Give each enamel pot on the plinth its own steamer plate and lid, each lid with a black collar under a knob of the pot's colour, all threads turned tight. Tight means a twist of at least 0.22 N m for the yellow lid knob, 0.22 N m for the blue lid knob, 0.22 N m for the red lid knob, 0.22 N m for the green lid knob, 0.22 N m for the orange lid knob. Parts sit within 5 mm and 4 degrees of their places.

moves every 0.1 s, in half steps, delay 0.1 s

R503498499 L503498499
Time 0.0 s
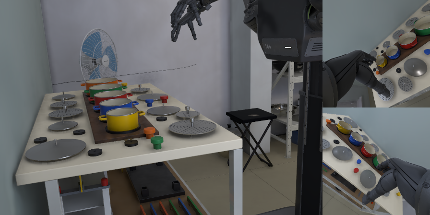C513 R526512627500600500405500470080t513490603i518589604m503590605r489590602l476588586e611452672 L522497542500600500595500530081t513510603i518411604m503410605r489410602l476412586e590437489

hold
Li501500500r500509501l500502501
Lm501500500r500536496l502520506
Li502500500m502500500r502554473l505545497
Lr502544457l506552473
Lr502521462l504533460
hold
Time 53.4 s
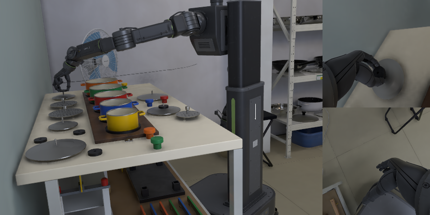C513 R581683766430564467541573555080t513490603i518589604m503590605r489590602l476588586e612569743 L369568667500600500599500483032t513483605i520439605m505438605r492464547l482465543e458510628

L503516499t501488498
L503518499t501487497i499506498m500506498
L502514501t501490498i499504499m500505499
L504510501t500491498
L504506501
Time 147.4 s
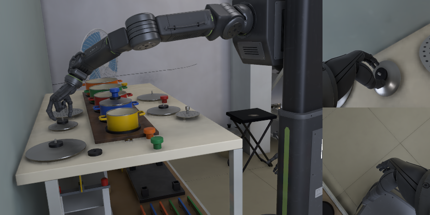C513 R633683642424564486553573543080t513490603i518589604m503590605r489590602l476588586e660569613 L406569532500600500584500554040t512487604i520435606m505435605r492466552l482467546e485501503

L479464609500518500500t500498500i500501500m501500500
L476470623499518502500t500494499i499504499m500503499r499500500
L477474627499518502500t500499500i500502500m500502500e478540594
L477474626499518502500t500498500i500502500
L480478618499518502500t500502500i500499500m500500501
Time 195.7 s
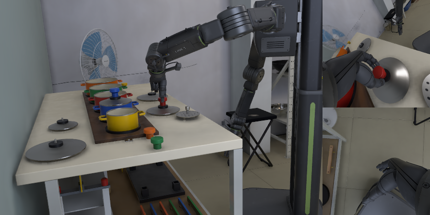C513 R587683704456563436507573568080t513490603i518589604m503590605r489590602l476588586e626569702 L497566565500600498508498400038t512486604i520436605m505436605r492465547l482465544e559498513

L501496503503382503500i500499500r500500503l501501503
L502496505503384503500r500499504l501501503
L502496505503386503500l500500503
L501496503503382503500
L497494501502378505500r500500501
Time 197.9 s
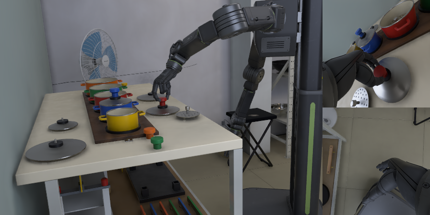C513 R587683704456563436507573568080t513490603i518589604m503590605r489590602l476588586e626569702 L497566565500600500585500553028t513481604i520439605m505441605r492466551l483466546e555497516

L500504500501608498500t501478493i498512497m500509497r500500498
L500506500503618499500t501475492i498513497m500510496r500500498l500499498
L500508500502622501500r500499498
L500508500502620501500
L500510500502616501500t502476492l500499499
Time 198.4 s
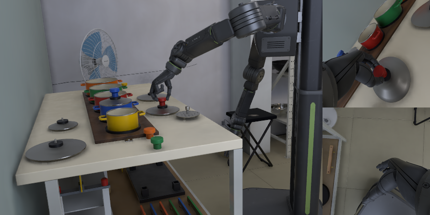C513 R587683704456563436507573568080t513490603i518589604m503590605r489590602l476588586e626569702 L496566565502600499598498482027t512480604i520439605m504441604r492466548l482466544e566497508

L500510500502610501500
L498510499502608501500r499499499
L499510502502612501500
L501510504504616501500
L501510504504622499500
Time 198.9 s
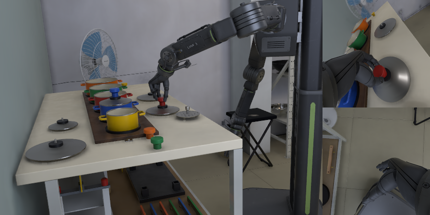C513 R587683704456563436507573568080t513490603i518589604m503590605r489590602l476588586e626569702 L496566565501600498555498416027t513480604i520439605m504441604r491465547l482465543e565497509

L502508505504624499500
L502506505503614499500e428512562
L505504504503600499500t502480494i499512497m500509498r500499500
L504502501501572498500t501491498i500505499m500504499
L504498501t501500500i500499500m500499500r500501500e470496530
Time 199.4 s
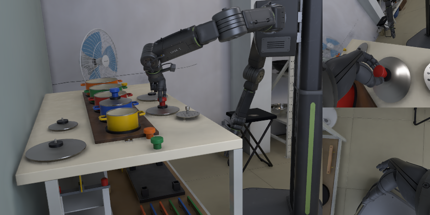C513 R587683704456564436507573568080t513490603i518589604m503590605r489590602l476588586e626569702 L496566566499600500471500404028t512481604i520439605m504441604r491464547l482465543e551500521

L504498499499500497500t500501500i500498500r500501500
L507498498500460500500t500501500i500498500m500498500
L509498499500424500500t499501500i500498500m500497500
L508496501500400500500t500504500i500496500m500495500
L506496502500384500500t500506500m501494500r500500502l500501501
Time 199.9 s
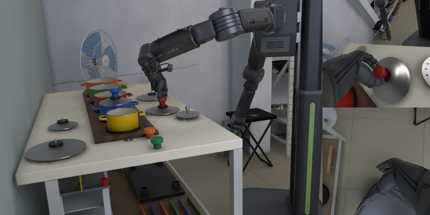C513 R587683704456563436507573568080t513490603i518589604m503590605r489590602l476588586e626569702 L496567566500600499479499402033t512483604i520437605m504438604r491465547l482465543e553499518

L501496503502378501500t500505500r500501505l500502504e566486451
Re499500502 L501498503501378503500t500502500m501499501r500501504l500501503
L501496503501382503500m500500501l500500504
L502496505503386503500r500500502l501501503
L502494505503386503500l501501503
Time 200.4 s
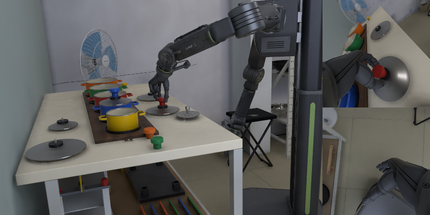C513 R587683704456564437507573568080t513490603i518589604m503590605r489590602l476588586e626569702 L496567565501600497560497420042t512488604i520433605m505433605r492466551l482466546e566497508

L499496504503382503500r500500502l501501502
L496494501501378504500r500500502
L496494499500376506500l500500501
L496494499500374506500r500500502
L498496499499380504500t500495500i500505500m500505500r500500501e432498550
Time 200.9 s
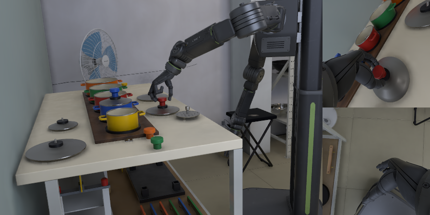C513 R587683704456564436507573568080t513490603i518589604m503590605r489590602l476588586e626569702 L496567565502600500600498491042t512488604i520433605m505433605r492466554l482467550e565497509

L502498501499394504500
L503498499497420501500t500495500m500505500e446488547
L504498499497454501500t500496500i500504500m500505500
Lt500502500i500504500m500505500
hold
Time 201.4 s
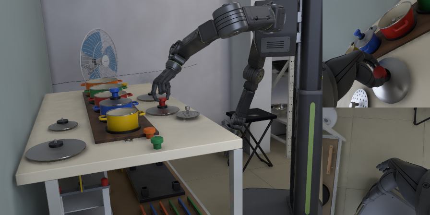C513 R587683704456563436507573568080t513490603i518589604m503590605r489590602l476588586e626569702 L496566566500600500583500556032t512483604i520439605m505440605r492466555l482467550e554496518

L503498499498498499500t501491499i499502500m500503499
Lt502479495i499506498m500506497r500500498l500500498
Lt503472492i499510497m500509496l501500498
Lt502476493i499511497m500510496r500500497
Lt502476493i498514497m500512496l501499498
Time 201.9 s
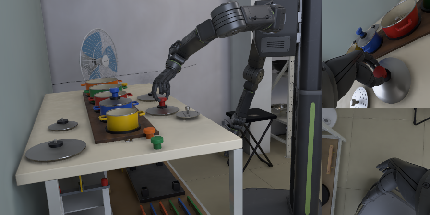C513 R587683704456563436507573568080t513490603i518589604m503590605r489590602l476588586e626569702 L496566565500600500582500558028t513481604i520440605m505441605r492466554l482467549e553496518

Lr500500498
L502500501500516500500i498513497r500500498l500500498
L500502500500540500500
L500502500501572498500t502477493r500500498l500500498
L500504500501596498500
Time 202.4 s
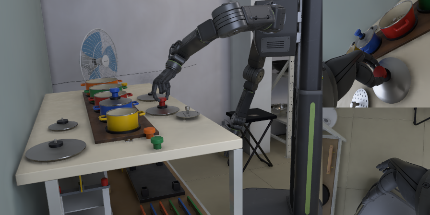C513 R587683704456563436507573568080t513490603i518589604m503590605r489590602l476588586e626569702 L496566565500600500588500547028t512481604i520440605m505441605r492467551l482467546e557496515

L500506500502614501500t502478493i499512497m500510496r500500498l500499498
L500506500502620501500r500499498
L502508501502622501500t502478494i498511497
L501510503502618501500i498512497l500499499e522494486
Re503500503 L499510502502614501500t502476493m499511497r500499499
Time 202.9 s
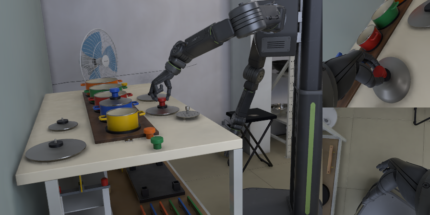C513 R587683704456563436507573568080t513490603i518589604m503590605r489590602l476588586e626569702 L496566566502600499595498468028t512481604i520440605m505441604r492466548l482466544e567497508

L498510499501610503500
L500510500501608503500
L499510502504612501500r499499499
L501510504504618499500i498513497
L503510503504624499500
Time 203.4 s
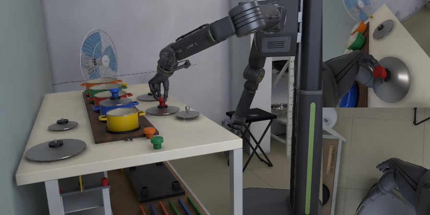C513 R587683705456563436507573568080t513490603i518589604m503590605r489590602l476588586e627569702 L496567566500600498544498410028t513481604i520440605m504442605r492465547l482465543e562497511

L503508503504622499500
L503506503503610499500
L504504501503592499500t501482496i499509498m500508498e442506558
L504500499501562498500t500495499i500503499m500502499
L503498497501530498500t500501500i500499500m500499500
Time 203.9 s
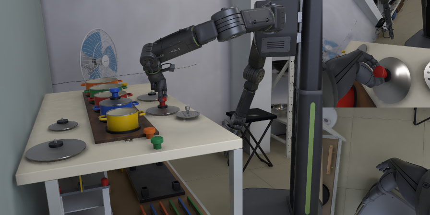C513 R587683704456564436507573568080t513490603i518589604m503590605r489590602l476588586e626569702 L496566566500600500473500404028t513482604i520441605m504442605r491464547l482465543e552500519

L503498497500488500500t500501500i500498500m500498500
L505498498500450500500t500502500i500498500m500498500
L505498498498416499500t500502500i500498500m500498500
L504498501500394500500t500505500i500495500m500495500r500500501l500500501e565486442
Re502500505 L501498503500382500500m501495500r500501503
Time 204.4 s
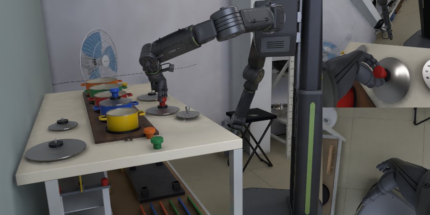C513 R587683704456563436507573568080t513490603i518589604m503590605r489590602l476588586e626569702 L496567566500600499483499401034t513484604i520438605m504438605r491464547l482465543e554499517

L501496503502378501500t500503500i500497500m501496500r500501506l501502504
L501496503501380503500r500500504l500501503
L503496503501384503500r500500502l501501504
L502496505503386503500r500500502l500501503e529506483
L501496504503388503500
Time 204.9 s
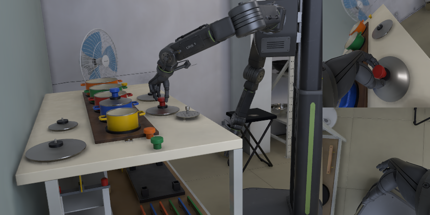C513 R587683704456563436507573568080t513490603i518589604m503590605r489590602l476588586e627569702 L496567565501600498563497423042t513488604i520433605m505433605r491465552l482466547e566496508

L497494501502384505500
L496494499501380504500r500500502l501500501
L496494499501376504500
L496496499499374504500t500499500i500501500m500501500r500501502
L498496499499384504500t500495500i500505500m500505500e432498550
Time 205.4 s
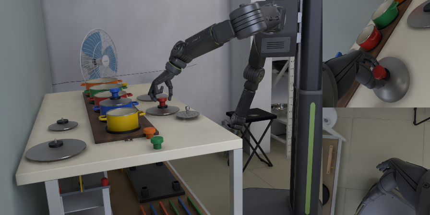C513 R587683704456564437507573568080t513490603i518589604m503590605r489590602l476588586e627569703 L496567566502600500600498494042t513488604i520433605m505433605r491465555l482467550e565498509

L503496499497398503500
L503496499497426503500t500495500i500505500m500505500e449490542
Lt500499500i500504500m500505500
Lt500501500i500504500m500505500
Lt500498500i500500501m501500500
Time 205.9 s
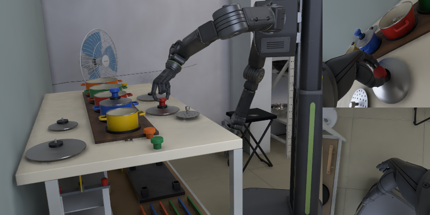C513 R587683704456563436507573568080t513490603i518589604m503590605r489590602l476588586e627569703 L496566566500600501583500556032t513484604i520439605m505440605r491466556l482467550e554497517

Lt501487498i499503500m500503499r500500498l500500499
Lt502477494i499508498m500507497l500500498
Lt502475493i499512497m499511496r500500497
Lt502478493i499512496l501500498
Lt502476493i498515496m499514495r500500498l501499498
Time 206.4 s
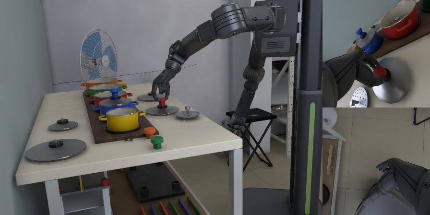C513 R587683704456563436507573568080t513490603i518589604m503590605r489590602l476588586e627569703 L496566565500600500582500558028t513481604i520440605m505441605r491466553l482467548e553497518

L502500501501520498500i498514496r500500498
L502502501501546498500r500500498l500500498
L500504500501578498500
L500506500500602500500t501476493m501512496r500500498l500500498
L500506500500616500500
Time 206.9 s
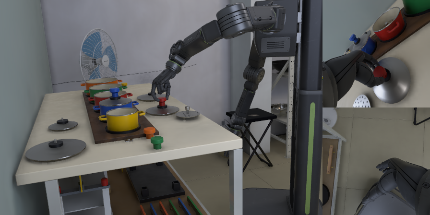C513 R587683704456563436507573568080t513490603i518589604m503590605r489590602l476588586e627569703 L496566566501600500595499533028t513482604i519441605m504442605r492467551l482467545e557497515

L500508500502622501500
L502508501502620501500t501477493i499512497m500511496r500499498l500499499e538494475
L502510501502616501500
L502510501502614501500
L500512500504612501500
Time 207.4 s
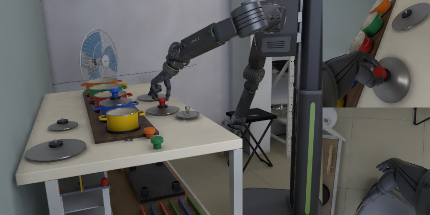C513 R587683704456563436507573568080t513490603i518589604m503590605r489590602l476588586e626569702 L496567566502600499587498450028t512482604i520441605m505442604r492466548l482466544e567497508

L499512502504612501500t502476492i499513497m499512496r500499499l500499499
L501512503504616501500
L501510503504622499500
L503510503504624499500
L505508504504620499500
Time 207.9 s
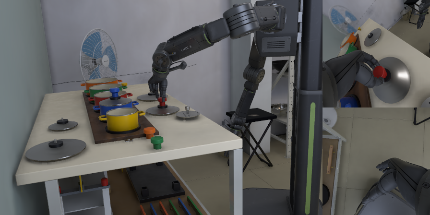C513 R587683704456563436507573568080t513490603i518589604m503590605r489590602l476588586e626569702 L496567566501600498522498403028t512482604i521441605m505442604r492465547l482465543e561498511

L505506504504606499500
L504504501503584499500t501485497i499507499m500506499e445508553
L504500499501554498500t500498500i500501500m500501500
L503498497501518498500t500501500i500499500m500499500
L503498497499476497500t500501500i500498500m500498500
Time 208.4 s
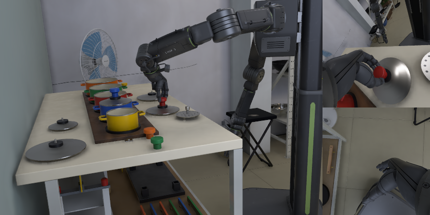C513 R587683704456563436507573568080t513490603i518589604m503590605r489590602l476588586e626569702 L496566567500600500461500408030t512484604i521441605m505442605r492465547l482465543e550500521

L505498498498438499500t500501500i500498500m500498500
L505498498498408499500t500502500i500497500m500498500
L504498499499390502500t500505500i500495500m500494500r500500501l500501501
L502498501499380502500t500504500m500493500r500501505l500502504e566484445
L499498502501378503500t501502500i499497500m501494500l500501503
